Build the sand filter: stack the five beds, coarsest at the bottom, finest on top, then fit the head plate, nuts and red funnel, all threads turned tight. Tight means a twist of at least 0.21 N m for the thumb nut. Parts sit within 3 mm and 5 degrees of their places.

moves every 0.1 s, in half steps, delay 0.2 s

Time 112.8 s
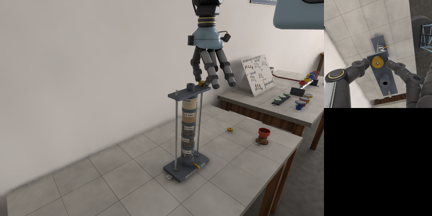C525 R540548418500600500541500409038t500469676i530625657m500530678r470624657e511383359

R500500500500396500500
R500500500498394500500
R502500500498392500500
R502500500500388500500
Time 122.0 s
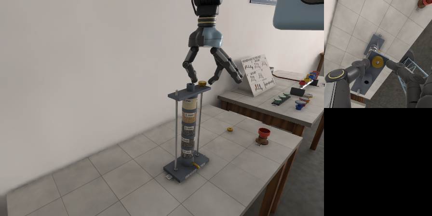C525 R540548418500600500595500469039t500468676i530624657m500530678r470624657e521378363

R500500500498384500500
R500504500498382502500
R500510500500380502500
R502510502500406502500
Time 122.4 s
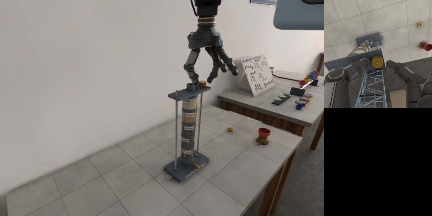C525 R540548418501600500588500548039t500468676i530624657m500530678r470624657e532375367

R500506500500452500500
R498500500500488500500
R498500498
hold
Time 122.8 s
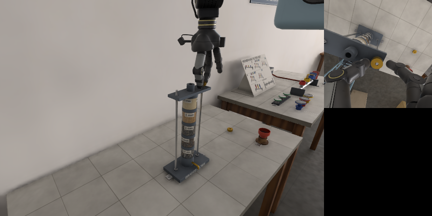C525 R540550419500600500551500586039t500468676i530624657m500530678r470624657e541374372

Rt500503500m500497500
Rt500505500m500495500
R500500500500502500500
R500500500t500505500m500495500e490502497
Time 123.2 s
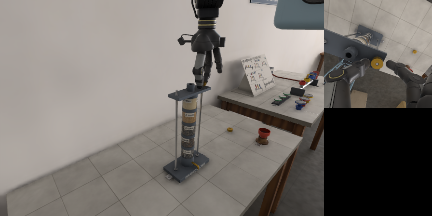C525 R540550418500600500551500586036t500469676i530624657m500529678r470624657e541374372

R500500500500504500500t500505500m500495500e486502495
Rt500499500m500495500e490500497
R500500500500526500500t500499500m500495500
R502500500500568500500t500504499m500496499
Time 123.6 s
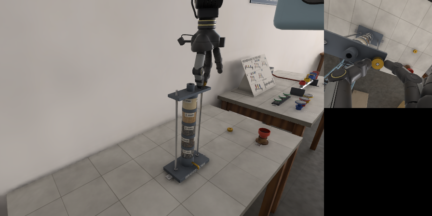C525 R540550418500600500552500585027t500473676i530624657m500523678r470624657e540375371

R500500498500602500500t500511497i500494505m500489496r500494505
R498498498500616500500t500516495i500493506m500482493r500493506
R498500500500618500500t500516494i500493506m500480491r500493506
R500500500500616500500t500516495i500492506m500478491r500492506
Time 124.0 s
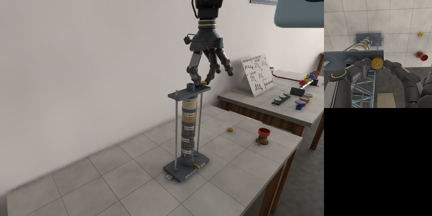C525 R540550418500600500587500549025t500474676i530622659m500522678r470622659e534375369

R500498500500612498500i500492506r500492506
R500498500500608498500i500492506r500492506
R500498500500606498500i500492505r500492505
R502498500500602500500i500492505r500492505
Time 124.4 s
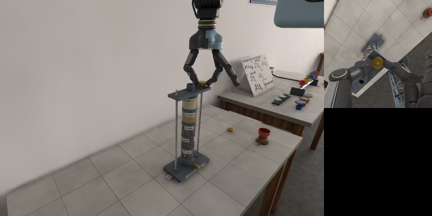C525 R540550418500600499595500470023t500475676i530613666m500521678r470613666e522379365

R502498500500600500500i500492505r500492505
R502498500500598500500i500492505r500492505
R500498500500596498500r500493504
R500498500500596498500
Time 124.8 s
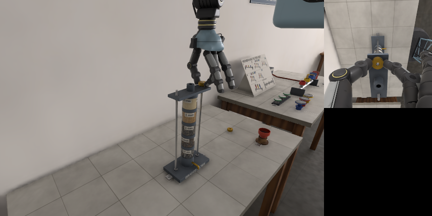C525 R539550418499600499551500414023t500475676i530604672m500522678r470604672e511384360

R502498498500594498500
R502498498500592500500
R500498498500592500500
R500498498500592500500i500500499r500498500
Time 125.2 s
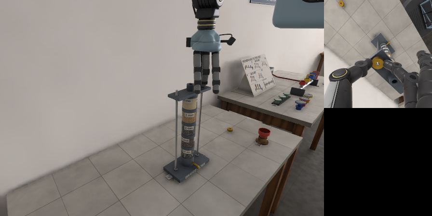C525 R539550418500600500494500400023t500475676i530599675m500522678r470599675e502390356

R500498498500592500500
R500498498500592500500
R500498498500590500500i500496501r500498501
R500498498500588500500
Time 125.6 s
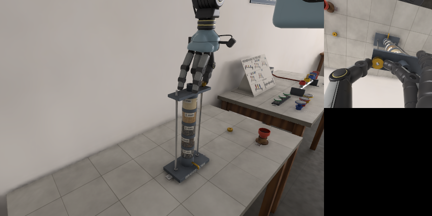C525 R539550418500600500428500430023t500475676i530598675m500522678r470596675e495395353

R500498498500588500500
R500498498498588500500
R500498498498590500500
R498498498500590500500
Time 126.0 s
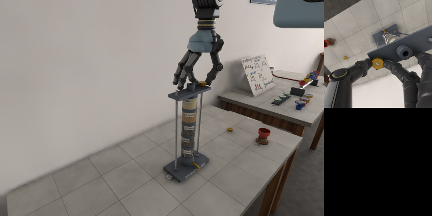C525 R540550418500600500401500486023t500475676i530595676m500522678r470595676e490400351

R498498498500588500500
R498498498500588500500
R498498498500588500500
R498498498500588500500
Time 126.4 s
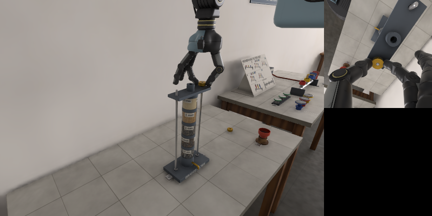C525 R540550418500600500412500547023t500475676i530595676m500522678r470595676e486405349

R498496498500590500500
R498496498500590500500
R498498498500588500500
R498498498500588502500
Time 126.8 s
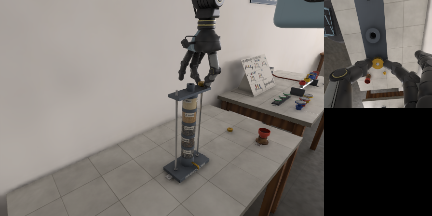C525 R540550418500600500457500590023t500475676i530595676m500522678r470595676e483408347

R498496500500586502500
R498496500500560500500
R496496500500528500500
hold
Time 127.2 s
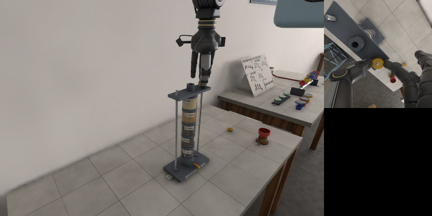C525 R540550418500600500516500599023t500475676i530595676m500522678r470595676e481411346

R498498500
R500500500500500500500
hold
hold
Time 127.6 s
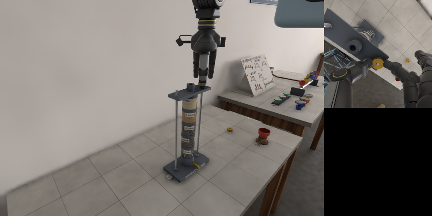C525 R540550418500600500523500597023t500475676i530595676m500522678r470595676e481412345

hold
R500500500500500500500
hold
hold
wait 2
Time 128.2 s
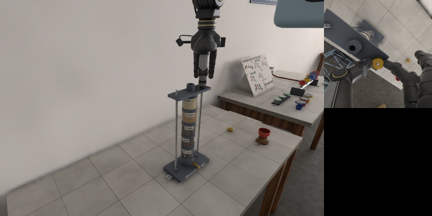C525 R540550418500600500524500597023t500475676i530595676m500522678r470595676e481412345

hold
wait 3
R498498500500498500500t500510497m500485495
R498496500500494500500t500502499m500496499
Rt500499500m500501500
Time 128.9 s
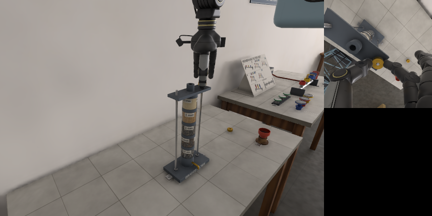C525 R540550418500600500524500597023t500475676i530595676m500522678r470595676e481412346

R498496500500490500500
R498494500500462500500t500499500
R498494500500432500500t500499500m500500499
R500494500500414500500t500496500i500502499m500503500r500502499
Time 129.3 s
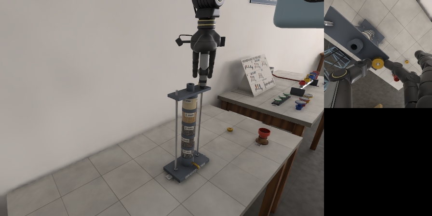C525 R540550418500600500517500599027t500474676i530595676m500524679r470595676e481412345

R502492500500410500500t500493499i500513494m500506499r500514493
R502492500500410500500i500517491m500506500r500520489e514480505
R500496500500412500500t500497500i500520488m500503500r500523486
R500500498498412500500i500518488
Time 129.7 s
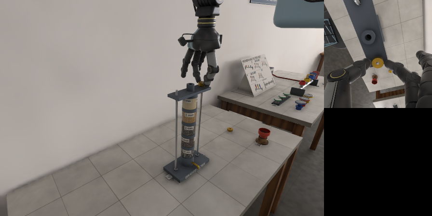C525 R540548418500600500458500591035t500470676i530601673m500528678r470601673e484407346

R500500498500410500500t500501500r500511491
R502498500500410500500i500508493
R500498500500412500500i500504497r500504496
R500500500500412500500
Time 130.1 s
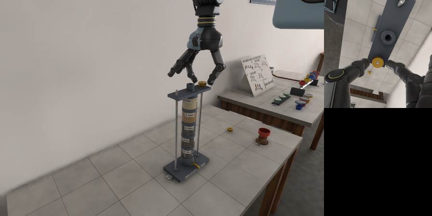C525 R539548418500600500412500548039t500468676i530622660m500530678r470621660e487403348

R500500500500412500500r500502498
R502500500500410500500
R500500500500410500500
R500498500500412500500e521480510
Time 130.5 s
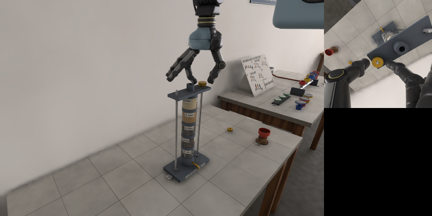C525 R540548418500600500401500488038t500468676i530624657m500529678r470624657e491398350

R500500500500412500500
R502500500500410500500
R502500500500408500500
R502498500500408500500
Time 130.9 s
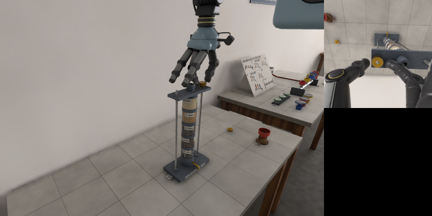C525 R539548418500600500428500431038t500468676i530624657m500529678r470624657e496394352

R500498500500408500500
R500500500500408500500
R502500500500408500500
R502500500500406500500
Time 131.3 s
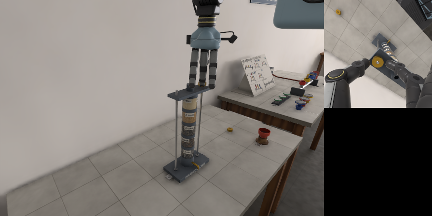C525 R540548418500600500485500401038t500468676i530624657m500529678r470625657e503388355

R500500500500404500500
R500498500500402500500
R500500500500400500500
R502500500500398500500
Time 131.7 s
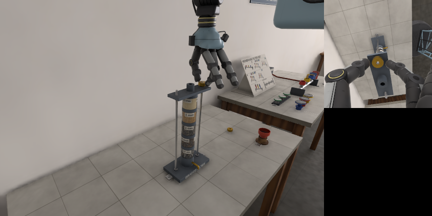C525 R540548418500600500550500414038t500468676i530624657m500529678r470625657e511383359

R502500500500398500500
R500498500500394502500
R500498500498390500500
R502500500500386500500
